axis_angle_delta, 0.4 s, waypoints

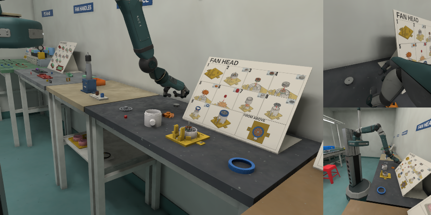R 683 207 71, 19 51 -84, 94 -35 0, 25, tips 17 19 107, 16 75 108, 7 43 74. Base. Camera 321 -860 343, 26 93 -27, 97 -26 4

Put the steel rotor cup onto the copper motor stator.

position: 3.8 8.6 -4.9; rotation: 0.35 -0.15 0.92 5.0; gripper: 2.5; thumb: 0.0 0.0 0.0; index: 0.0 0.0 0.0; middle: 0.0 0.0 0.0
base: 0.0 0.0 0.0
